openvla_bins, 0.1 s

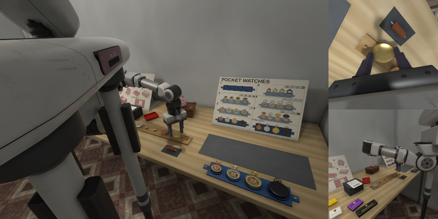R 64 122 799, 11 89 45, -91 27 -31, 52. Base. Camera 548, -11 -89 -45

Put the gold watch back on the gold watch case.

144 134 113 128 128 128 114 128 128 128
